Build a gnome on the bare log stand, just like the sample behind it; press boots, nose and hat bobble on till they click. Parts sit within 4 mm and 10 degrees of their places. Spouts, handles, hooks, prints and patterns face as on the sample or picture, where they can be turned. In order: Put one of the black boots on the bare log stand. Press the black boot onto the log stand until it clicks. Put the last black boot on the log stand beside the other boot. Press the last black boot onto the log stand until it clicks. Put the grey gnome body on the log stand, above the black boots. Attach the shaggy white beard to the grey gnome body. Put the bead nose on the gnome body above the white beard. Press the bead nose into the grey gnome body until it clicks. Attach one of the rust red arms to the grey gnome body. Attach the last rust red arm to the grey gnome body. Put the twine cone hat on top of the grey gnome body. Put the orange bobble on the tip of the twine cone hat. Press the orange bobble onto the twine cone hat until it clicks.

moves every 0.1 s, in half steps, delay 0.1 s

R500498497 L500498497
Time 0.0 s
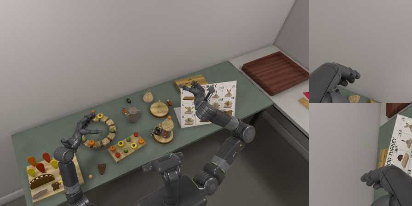C549 R562726483432507573570536562096t515488623i521606624m504606625r487607622l472604602e637761435 L446764443589503545545504411096t515512623i521394624m504394625r487393622l472396602e429831359

Lm500502500
Li498500500m500519499r500511501l500502501
Li496500500m500544485r500542494l502524507
Li495500500m502554462r502563467l506554496
Lm502540457r503550448l507560468
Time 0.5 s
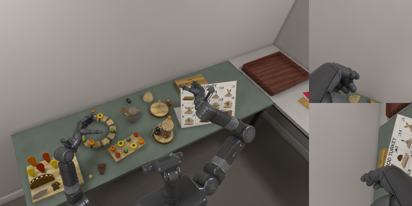C549 R562726483432507573570536562096t515488623i521606624m504606625r487607622l472604602e637761435 L446765443589503545545504411080t515512623i517394624m504440608r488439613l474425609e429831359

Li498500500m502517470l505537455
Ll501510465
Lm500501494l500500486
Li500501500m500500495r500499495l500499494
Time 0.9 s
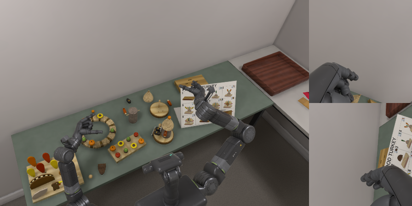C549 R562726483432507573570536562096t515488623i521606624m504606625r487607622l472604602e637761435 L446764443589503545545504411071t515512623i515395624m506457578r490461570l478461563e429831359

L500492497t500494501i500506501
L500480497t500489501i500511501
L500460497t500488501i500514501
L500442497t500487500i500514500
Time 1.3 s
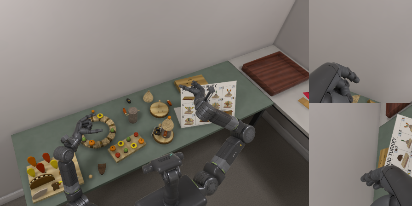C549 R562726483432507573570536562096t515488623i521606624m504606625r487607622l472604602e637761435 L446761443589503545545504411055t515502624i515407625m506457574r490460566l479461560e428829360

L500428497t500488500i500513500
L500424497t500487500i500513500
L500432497t500487500i500512500
L500450497t500489500i500505500
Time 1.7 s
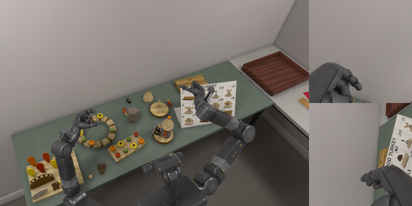C549 R562726483432507573570536562096t515488623i521606624m504606625r487607622l472604602e637761435 L446749443589503545545504411034t515488624i515422625m506457574r490460566l479461560e426821364

L500470497t500491500i500505500
Lt500499500i500505500
Lt501486497i502519496m500500498r500500497l500500498
Lt500498500i500501500m500500501r499500500l501500500
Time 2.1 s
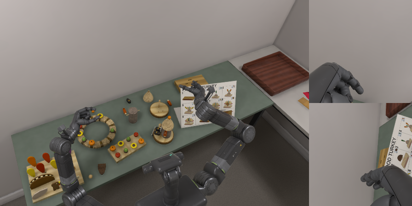C549 R562726483432507573570536562096t515488623i521606624m504606625r487607622l472604602e637761435 L446744443589503545545504411017t515477624i516433625m506457573r490460566l478461559e425815366

Lt501488498i501509498m500500499r500500499l500500499
Lt499505501i498491502m500500501r500500501l500500501
hold
L499496496r500500501
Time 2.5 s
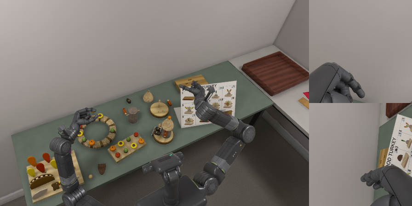C549 R562726483432507573570536562096t515488623i521606624m504606625r487607622l472604602e637761435 L446744443589503545545504411016t515475624i515431625m506457574r490460566l478461559e425815366

hold
hold
hold
R499494496 L500496494
R502484493e494498508 L502484493e502488496
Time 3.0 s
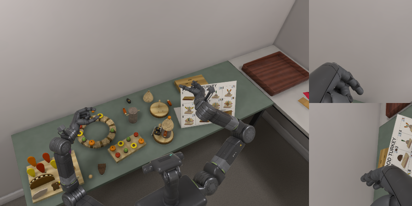C549 R562726483432507573570536562096t515488623i521606624m504606625r487607622l472604602e637761435 L446744443589503545545504411020t515478624i515429626m506457574r490460566l478461560e425815366

R504466492501500502500e488490513 L504466492501500502500e504468492
R505450490e486478514 L504448492e507448489
R504440492e482466513 L502440493e508438488
R500442494e484462509 L500440494e511438488
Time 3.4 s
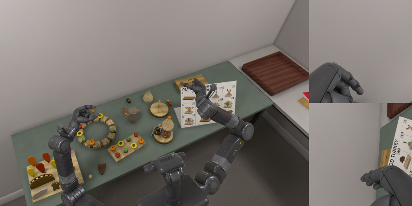C549 R563719482432506573570536562096t515488623i521606624m504606625r487607622l472604602e635759437 L446737442589503545545505411020t515478624i515429626m506457574r490460566l478461560e425810365

R499448498502500499500e488462505 L500448497e511444488
R498454501e493462501 L500454500e512448490
R497454500e493462501 L498456501e512450490
R499456498e493462501 L500456500e511450491
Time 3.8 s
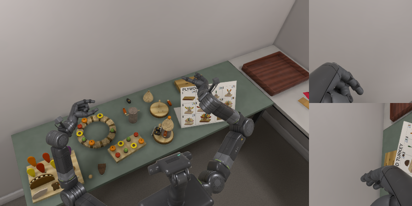C549 R563709482432507573570535562096t515488623i521606624m504606625r487607622l472604602e632752438 L446727442589503545545505411020t515478624i515429626m506457574r490460566l478461560e427798362

R499456498e493464501 L497458500e511452491
R498458501e491466502 L497460500e511452491
R497466503498500501500e494468502 L498466501e512458490
R497480503497500500500e493482504 L498482501499500498500e509474492
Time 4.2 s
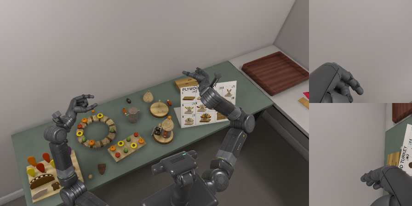C549 R562701483432507573570535562096t515488623i521606624m504606625r487607622l472604602e631745438 L446719442589503545545505411020t515478624i515429626m506457574r490460566l478461560e429788361

R497494500e494496505 L498494501
hold
hold
hold
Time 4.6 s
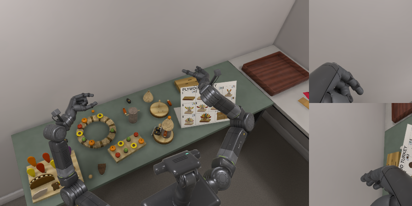C549 R562701484432508573570536562096t515488623i521606624m504606625r487607622l472604602e630743439 L445719443589503545545504411020t515478624i515429626m506457574r490460566l478461560e431785360

hold
L500496494 B501499500
B506493498
B515482496
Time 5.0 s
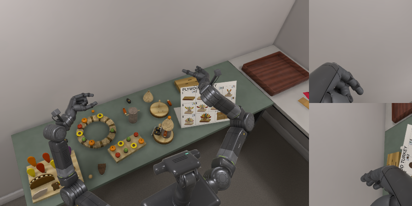C549 R562700483432507573570536562096t515488623i521606624m504606625r487607622l472604602e630743439 L446718443589503545545504411020t515478624i515429626m506457574r490460566l478461560e431785360

B525470494
B534461492
B538456491
B539455491
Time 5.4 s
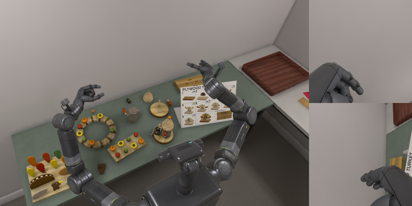C549 R573700503434508575572536560096t515488623i521606624m504606625r487607622l472604602e640743456 L455718465590503543543504410020t515478624i515429626m506457574r490460566l478461560e438785382

B536458491
B530465492
B523473494
B512485497
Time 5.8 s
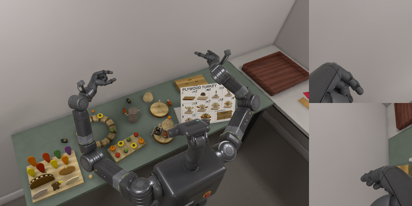C549 R582701521435508576573536558096t515488623i521606624m504606625r487607622l472604602e647743471 L464718486591503541541504409020t515478624i515429626m506457574r490460566l478461560e444785400

R495492488
hold
hold
hold
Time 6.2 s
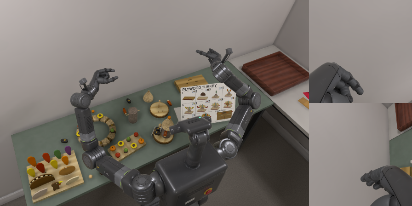C549 R583699521435507576573535559096t515488623i521606624m504606625r487607622l472604602e649742475 L465718486591503541541504409020t515478624i515429626m506457574r490460566l478461560e446785404

hold
hold
hold
hold
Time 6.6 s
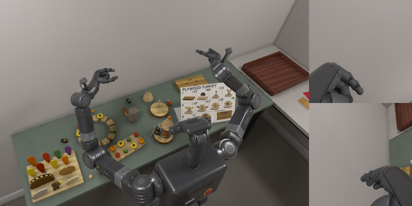C549 R584700523436508576573536558096t515488623i521606624m504606625r487607622l472604602e649743475 L466718488591503541541504409020t515478624i515429626m506457574r490460566l478461560e446785405

hold
hold
hold
R500490497 L495504497500500503500
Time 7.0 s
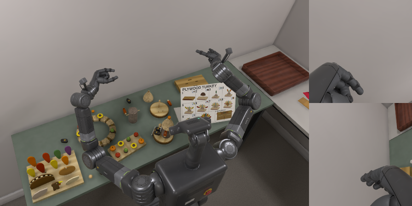C549 R584700522436507576573536558096t515488623i521606624m504606625r487607622l472604602e650743475 L465718487591503541541504409020t515478624i515429626m506457574r490460566l478461560e446785405

R499478496501498502500 L486512493499498508500
R499462493499492508500 L471524491500496518500
R498452491497482515500 L457536487498494528500
R499450493491468526500 L443552483497494539500
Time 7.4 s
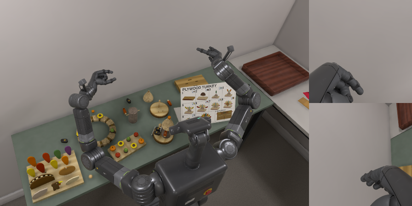C549 R583694522431505573568540562096t515488623i521606624m504606625r487607622l472604602e649741475 L461723487589513543542508410020t515478624i515429626m506457574r490460566l478461560e444785402

R500456494484456537500 L432564479495494546500
R502466496478448545500 L424572478494494552500
R502474496473446549500 L421576478493494553500
R502482496469448550500 L422576480493496553500
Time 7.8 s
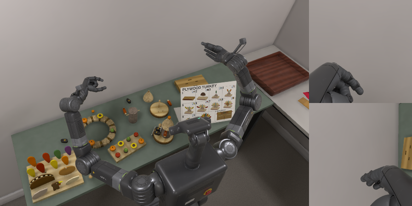C549 R582688521415493552538559571096t515488623i521606624m504606625r487607622l472604602e651743474 L448736484581538545542518411020t515478624i515429626m506457574r490460566l478461560e440784397

R500488497466450550500 L422576480490498553500
R500494497463454550500 L422574480489498554500
R502498496461456549500 L422574480489498554500
R502502496458458549500 L422574480487500553500
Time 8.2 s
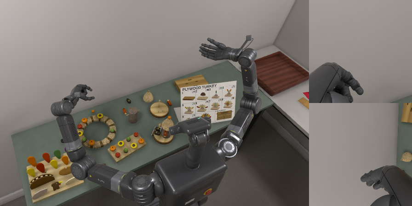C549 R582685519408468524487581557096t515488623i521606624m504606625r487607622l472604602e654751474 L430754480558569543534527410020t515478624i515429626m506457574r490460566l478461560e436782389

R503504497455458549500 L422578480484502553500
R503506497454460547500 L423576481482504552500
R503508497451462547500 L423576481482504552500
R503510497450464546500 L423576481480506551500
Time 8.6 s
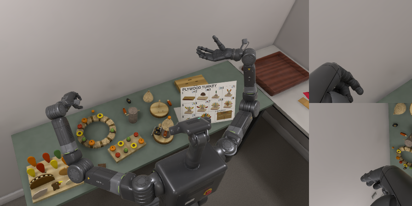C549 R583685519416448515453584527096t515488623i521606624m504606625r487607622l472604602e654757474 L416768477535587535524527407020t515478624i515429626m506457574r490460566l478461560e434781385

R503512497450466546500 L422578482477506551500
R504514499447466545500 L423580484476508549500
R504516499445466544500e508550491 L425580483475508548500
R506516500445468544500 L428580483472508545500
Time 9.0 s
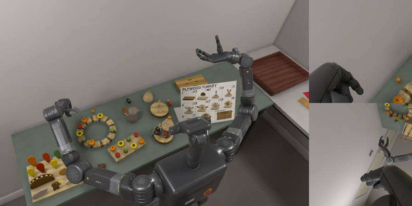C549 R584687520432429519427567486096t515488623i521606624m504606625r487607622l472604602e655766474 L400784474505598520512520403020t515478624i515429626m506457574r490460566l478461560e433780384

R506516500444470542500 L432578485473508542500
R506516500443470544500 L441572487476508534500
R506518500441470542500 L454562489481508527500
R507520502443470541500 L471544493489506518500
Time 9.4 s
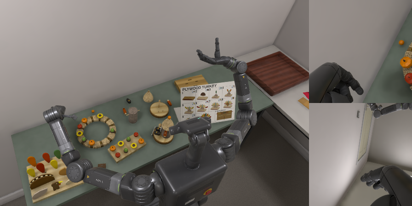C549 R586691521449422535418531451096t515488623i521606624m504606625r487607622l472604602e656776472 L386799471481598504503505400020t515478624i515429626m506457574r490460566l478461560e433780385

R508520501442470539500 L483528496493504511500
R510522502442472539500 L492512496497500505500
R508522504442474539500
R508524506440474541500
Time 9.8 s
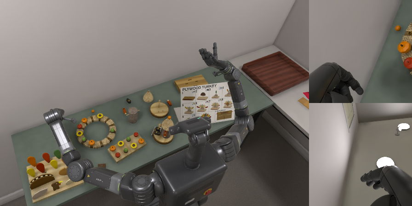C549 R588695523461428557427487433096t515488623i521606624m504606625r487607622l472604602e656787469 L383804470474597500501500400020t515478624i515429626m506457574r490460566l478461560e434780385

R510524505439474539500
R511526507439474539500
R511528507439474539500
R511530509439476539500
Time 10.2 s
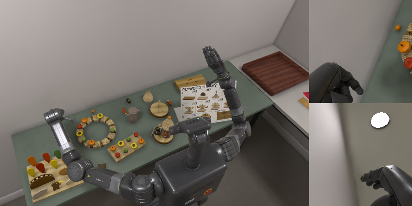C549 R590701525466445577449442436096t515488623i521606624m504606625r487607622l472604602e654796465 L383804470474597500501500400020t515478624i515429626m506457574r490460566l478461560e434780385

R511530509437476538500
R511532509436478536500
R512534511436478536500
R512536511436480536500
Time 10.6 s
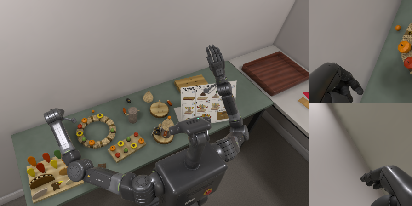C549 R592709528464472589477410462096t515488623i521606624m504606625r487607622l472604602e653803462 L383804470474597500501500400020t515478624i515429626m506457574r490460566l478461560e434780385

R512538514435480537500
R512540514433480536500
R512544514435482534500
R512546514433482533500
